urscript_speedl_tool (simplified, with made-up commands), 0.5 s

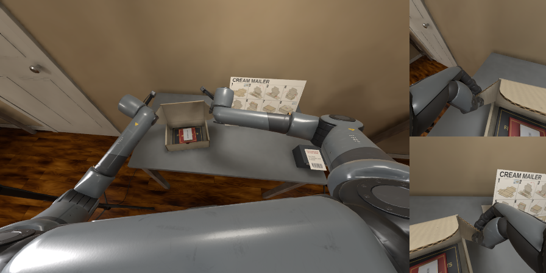R 37 554 513, -41 91 8, 55 18 82, 0, tips 16 39 123, 24 55 124, 6 55 125, -13 49 121. L -262 555 475, 38 91 18, 73 -18 -66, 0, tips 16 -37 123, 24 -52 125, 6 -53 125, -13 -48 121. Base. Head -6 58. Camera 1524, 0 85 53, 100 0 0

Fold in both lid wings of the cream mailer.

right: speedl(in_tool([0.001, -0.054, 0.023, 0.06, 0.28, 0.80]), a=5)
right: rq_move(255)
right: set_thumb([0.000, 0.000, 0.000])
right: set_index([0.000, 0.000, 0.000])
right: set_middle([0.000, 0.000, 0.000])
right: set_ring([0.000, 0.000, 0.000])
left: speedl(in_tool([0.002, 0.053, 0.024, -0.06, 0.27, -0.80]), a=5)
left: rq_move(255)
left: set_thumb([0.000, 0.000, 0.000])
left: set_index([0.000, 0.000, 0.000])
left: set_middle([0.000, 0.000, 0.000])
left: set_ring([0.000, 0.000, 0.000])
set_base([0.000, 0.000, 0.000])
set_head([0.00, 0.00])
